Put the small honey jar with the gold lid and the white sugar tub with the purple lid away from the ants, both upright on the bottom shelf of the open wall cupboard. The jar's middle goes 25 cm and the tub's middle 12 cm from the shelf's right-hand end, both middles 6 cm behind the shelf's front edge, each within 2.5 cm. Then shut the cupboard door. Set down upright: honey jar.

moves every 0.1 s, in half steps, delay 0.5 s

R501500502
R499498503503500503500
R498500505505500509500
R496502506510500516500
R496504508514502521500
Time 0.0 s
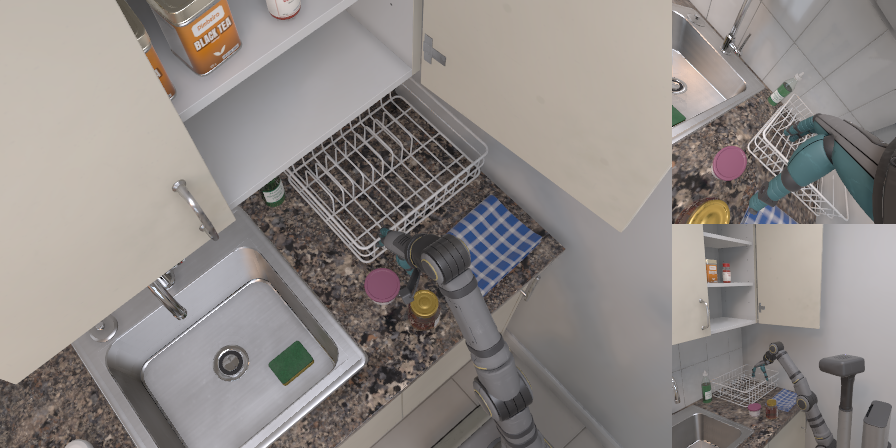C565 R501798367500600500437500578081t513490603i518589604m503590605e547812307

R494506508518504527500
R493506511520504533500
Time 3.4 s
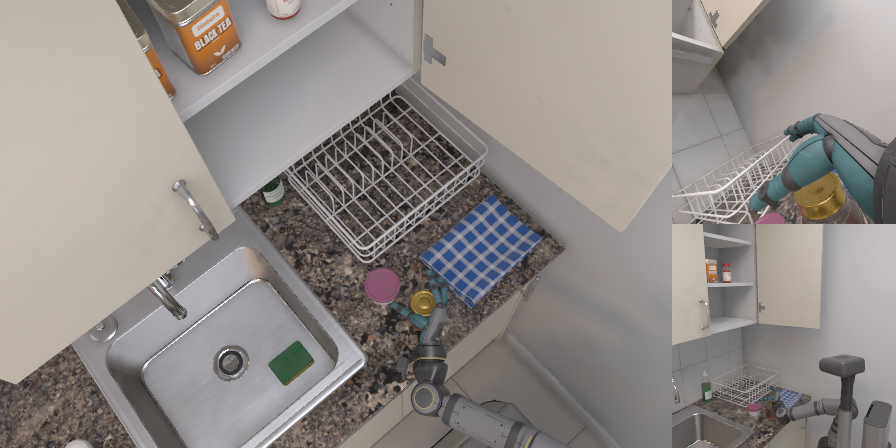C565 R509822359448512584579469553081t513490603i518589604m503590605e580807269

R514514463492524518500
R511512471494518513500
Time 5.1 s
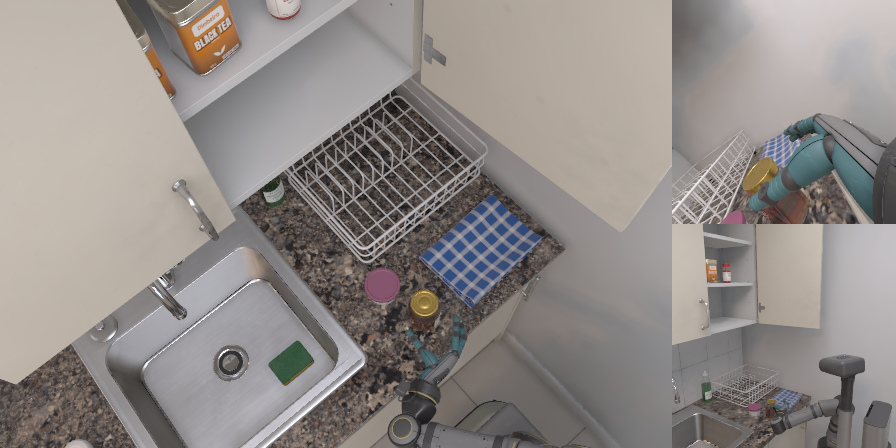C565 R518829342477512597597500523081t513490603i518589604m503590605e576806271

R491562546503500501500
R488566551503500501500
R490562550503500501500
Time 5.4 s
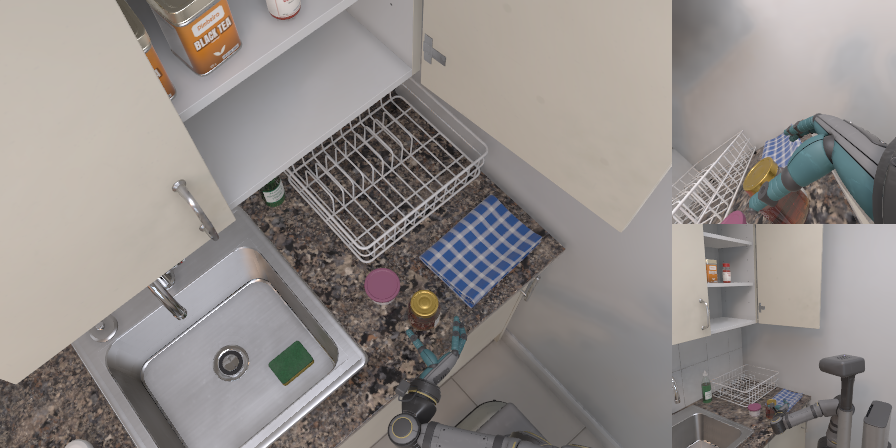C565 R518829342477512597597500523081t513490603i518589604m503590605e576806271

R490548544
R493532534
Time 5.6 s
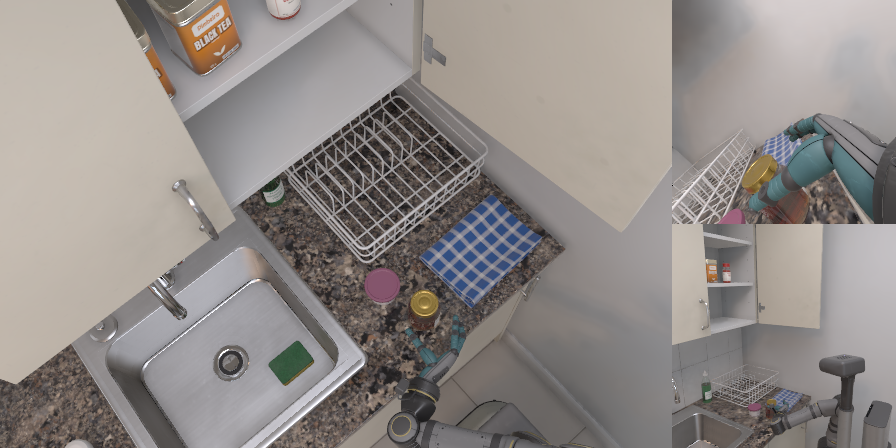C565 R518831343477512597597500523081t513490603i518589604m503590605e574806272

R495518521500500500500
hold
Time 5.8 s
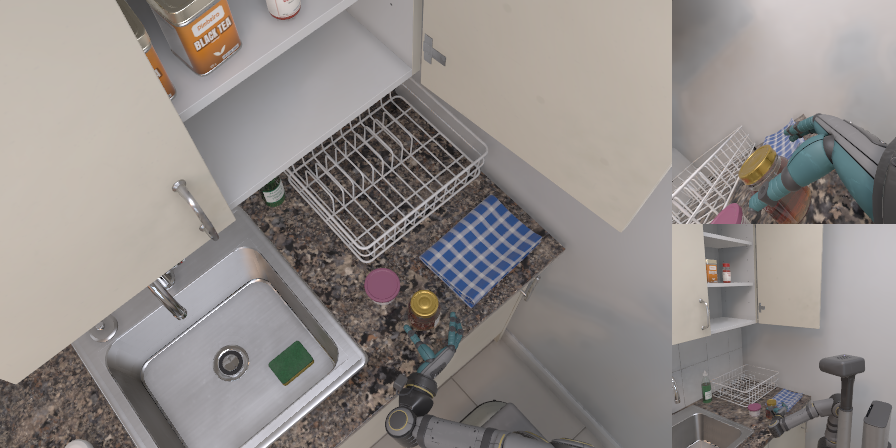C565 R517837347477510597597500523081t513490603i518589604m503590605e570805274

hold
hold
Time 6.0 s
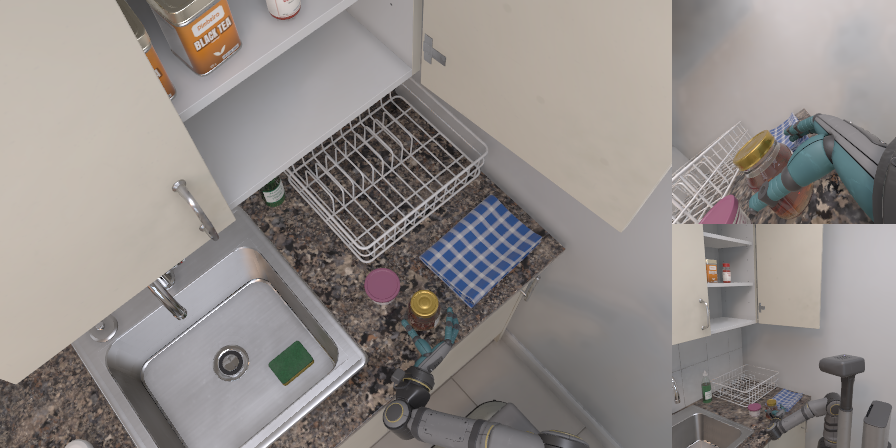C565 R516841351477510597597500523081t513490603i518589604m503590605e565804277

hold
hold
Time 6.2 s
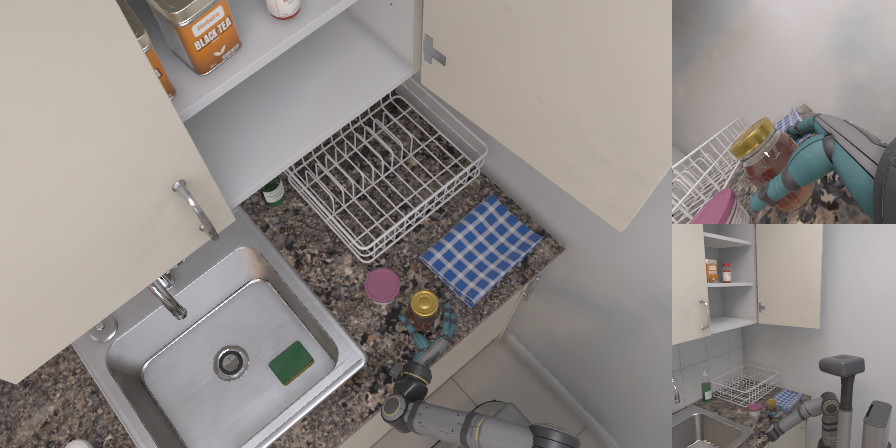C565 R515846355478509597597500523081t513490603i518589604m503590605e562804280

hold
R500498500
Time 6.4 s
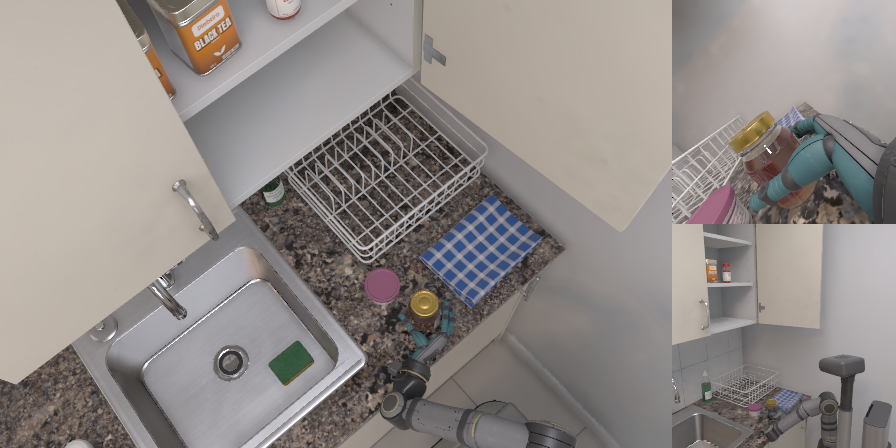C565 R515847356478509597597500522081t513490603i518589604m503590605e561804281

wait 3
R501500504t500502501i500498501m500497500
Rt500505501i500495501m500495500
Rm500495500
Rt500506500i500495500m500495500
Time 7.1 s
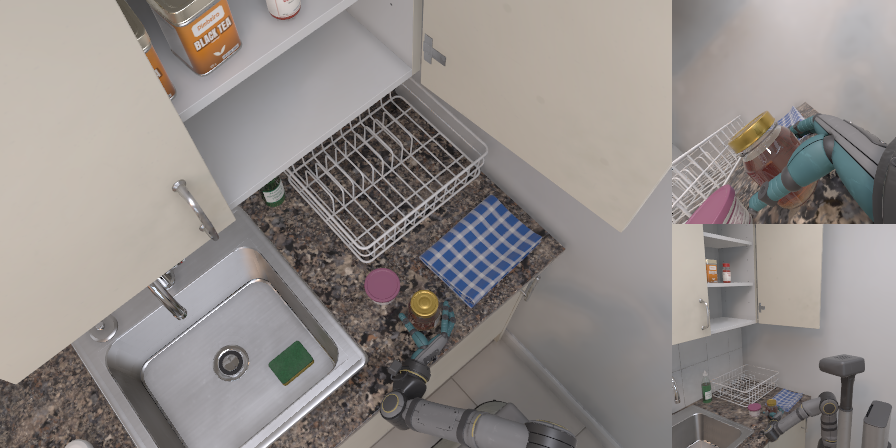C565 R515847356478509597597500523081t513490603i518589604m503590605e561804281

Rt500506500i500495500m500495500
Rt500506500i500495500m500495500
Rt500506500i500495500m500495500
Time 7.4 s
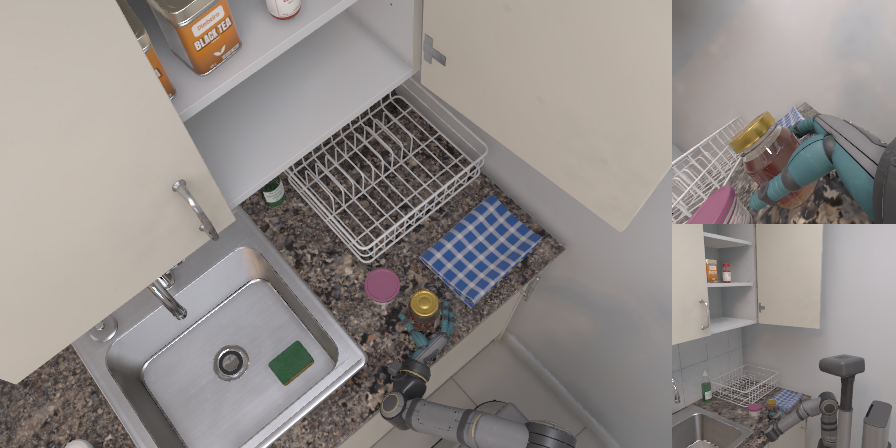C565 R515847356478509597597500523081t513491604i518588605m503588605e561804281

Rt500501500i500495500m500495500
R501500504i500499500m500495500
Rt500508501i500497500m500499500
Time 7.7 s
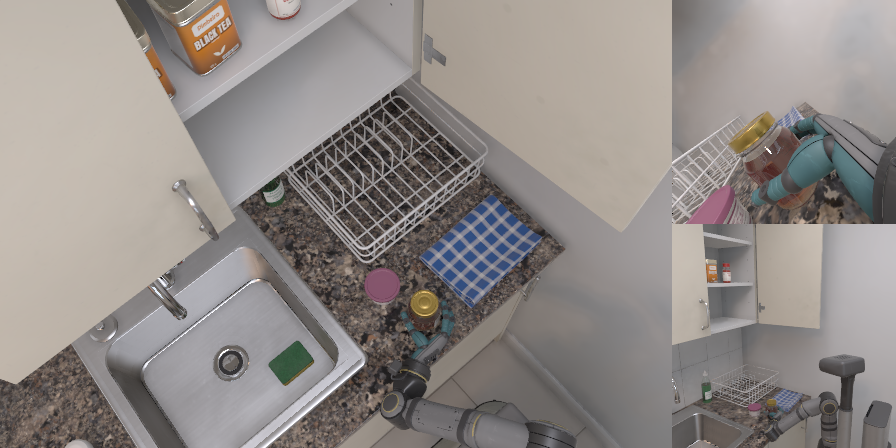C565 R515847356478509597597500522076t513495604i518583605m503584605e561804281

Rt501523500i500488501m500495500
Rt502536496i500480499m500491499
